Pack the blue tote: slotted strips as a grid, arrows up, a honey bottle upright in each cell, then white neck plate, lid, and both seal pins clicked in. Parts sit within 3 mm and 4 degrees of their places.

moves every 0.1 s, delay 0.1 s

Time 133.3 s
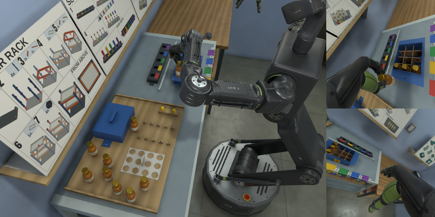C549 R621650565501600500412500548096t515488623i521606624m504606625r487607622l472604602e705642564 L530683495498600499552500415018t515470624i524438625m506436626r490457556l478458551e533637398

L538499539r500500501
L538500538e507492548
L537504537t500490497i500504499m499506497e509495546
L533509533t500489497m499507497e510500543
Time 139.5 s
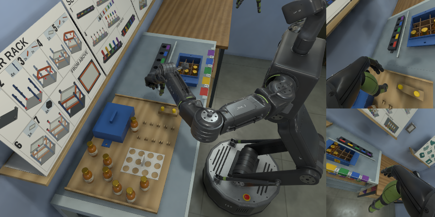C549 R621650565501600500412500548096t515488623i521606624m504606625r487607622l472604602e705642564 L497696452498600499551500414037t515480624i523428626m506427625r490460566l478461560e541647364

L465500456
L464500456500499500500
L465501457
L467504460500500500500
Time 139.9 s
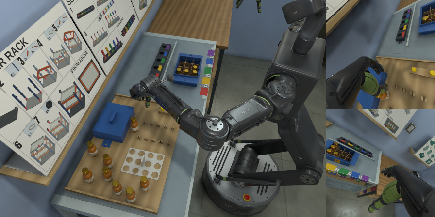C549 R621649565501600500412500548096t515488623i521606624m504606625r487607622l472604602e705642564 L482696433499600500552500415037t515480624i523428626m506427625r490460566l478461560e545649357

L471508465
L482513478
L494516491
L500511499
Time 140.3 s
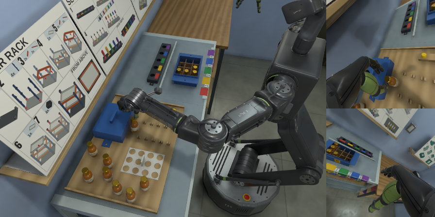C549 R621650565501600500412500548096t515488623i521606624m504606625r487607622l472604602e705642564 L472702421500600500552500414037t515480624i523428626m506427625r490460566l478461560e544653357

L501504500500500500500
hold
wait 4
L501499500
hold
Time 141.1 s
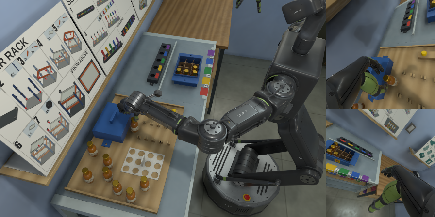C549 R621650565501600500412500548096t515488623i521606624m504606625r487607622l472604602e705642564 L472703421500600500552500414037t515480624i523428626m506427625r490460566l478461560e544653357

L501499500
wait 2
L501507500
L502516501e499502501
L501519501e499503500
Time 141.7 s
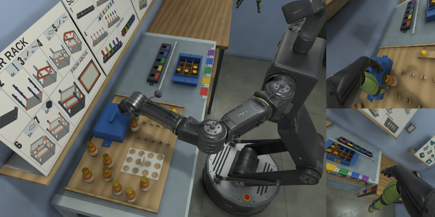C549 R621650565501600500412500548096t515488623i521606624m504606625r487607622l472604602e705642564 L472707421500600500552500414037t515480624i523428626m506427625r490460566l478461560e544654357

L501517500e499504501
L501511499
hold
hold
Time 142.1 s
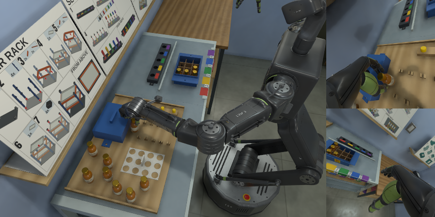C549 R621650565501600500412500548096t515488623i521606624m504606625r487607622l472604602e705642564 L472712421500600500552500414037t515480624i523428626m506427625r490460566l478461560e544655358

Lt500495500i500506500m500506500
Lt500490500m500510500
Li500506499m500505500
Lt500497500i500505500m500505500
Lt500497500
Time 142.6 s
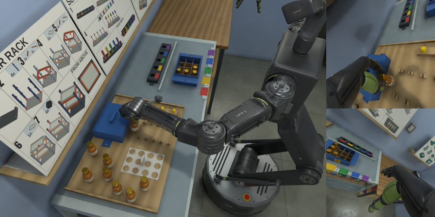C549 R621650565501600500412500548096t515488623i521606624m504606625r487607622l472604602e705642564 L472712421500600500552500414021t516471624i523435625m506434625r490460566l478461560e544655358

Lt500491498i500505499m500506498r500500499l501500499
Lt501482494i499508497m500509496r500500497l501500497
Lt501487496i499505498m500506497
Lt501486496i499507498m500509497r500500497l501500497
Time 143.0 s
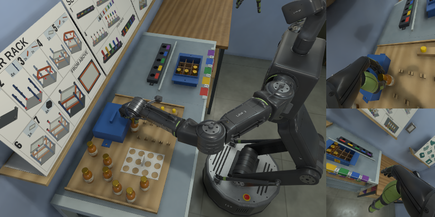C549 R621650565501600500412500548096t515488623i521606624m504606625r487607622l472604602e705642564 L472712421500600500552500414017t516469624i524437625m506436625r490460564l479461558e544655358

Lt501486496i499508498r500500497l501499497
Lr500500497
Lt501487496i499507498r500500497l500500498
Lt501488496i499506498m500507497r500500497l500500498
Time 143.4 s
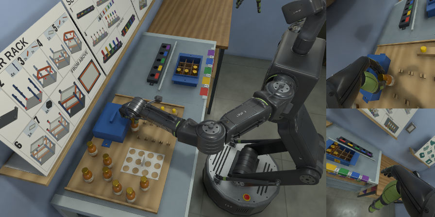C549 R621650565501600500412500548096t515488623i521606624m504606625r487607622l472604602e705642564 L472712421500600500552500414017t516469624i524438625m506436625r490460561l479460555e544655358

L501497500t500490498i499505499m500507498l500500498
L501486500t500491498i499504499m500506498r500499497l500499498
L501471500l500499498
L500457500
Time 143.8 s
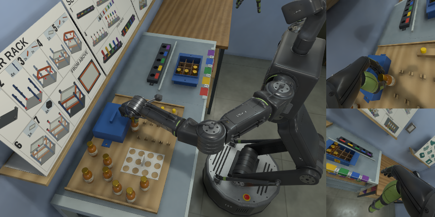C549 R620650565501600500412500548096t515488623i521606624m504606625r487607622l472604602e705642564 L472706421500600500552500414018t515470624i524438625m506437626r491459557l479459552e544653357

L502449501t501492498i499503499m500505498r499499499l500499499
L507450509t501493498
L514456520t501494498i500502499m500504498r499498500e499484504
L523470531l500500501e498486505
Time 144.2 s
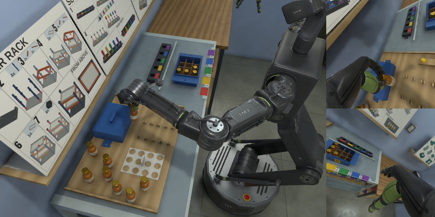C549 R621649565501600500412500548096t515488623i521606624m504606625r487607622l472604602e705642564 L475686425500600500552500415018t516471624i523437625m506437625r490458556l478459551e544647358

L529483539t500493498e497488507
L531493543t500489497i499504499m500506498
L531496543t500485496i499506498m499508497
L532498543500500500500t501484496i499507498r500500499l500500499
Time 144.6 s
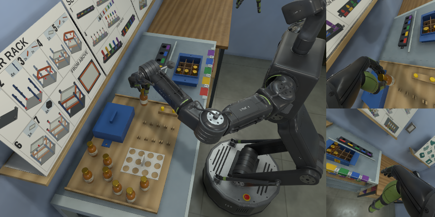C549 R621650565501600500412500548096t515488623i521606624m504606625r487607622l472604602e705642564 L485682441499600500552500415018t516470624i524437625m507437625r490457557l478459552e543644360

L532499543t501485496
L532499544t501487496i499506498m500508497
L532499544t501488496e491489524
L532498543t501489497i499505499m500507497
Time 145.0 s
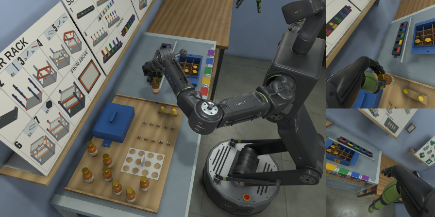C549 R621650565501600500412500548096t515488623i521606624m504606625r487607622l472604602e705642564 L498682460499600499552500415017t516469624i524438625m506436625r490457556l478459551e539642368

L532498542t500489497
L532499542i499504499
L532499543t500490497m500506498
L531499543500500500500e495487540
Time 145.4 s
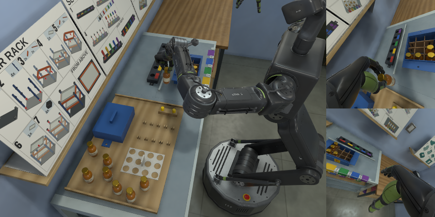C549 R621650565501600500412500548096t515488623i521606624m504606625r487607622l472604602e705642564 L512682479499600499552500415017t516470624i524437625m506437625r490457556l478459551e536638381

L532499543
L532497542t500491498
L532498542
L531499542
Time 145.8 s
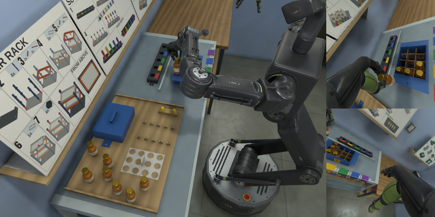C549 R621650565501600500412500548096t515488623i521606624m504606625r487607622l472604602e705642564 L526682501499600499552500415018t516470624i524438625m506437625r490457556l478459551e534633403

L531501541i499503499e507493546
L530505539500500500500
L527509536t500491498m500505498
L517514523i500503499
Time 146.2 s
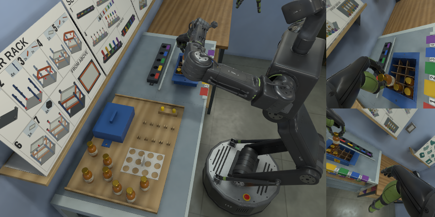C549 R621650565501600500412500548096t515488623i521606624m504606625r487607622l472604602e705642564 L537684517499600498552499415018t516470624i523437625m506437625r490457556l478459551e536631418

L507516508
L502512499t500492498
L501504498
hold
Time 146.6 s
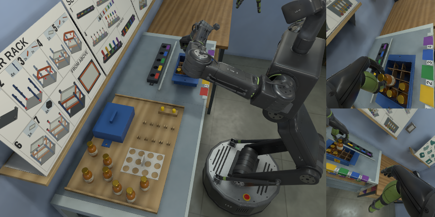C549 R621650565501600500412500548096t515488623i521606624m504606625r487607622l472604602e705642564 L540690521499600499552500415018t516470624i524437625m506436625r490457556l478459551e537635425

hold
Lt500493498i499502500l501500500
L500499498
hold
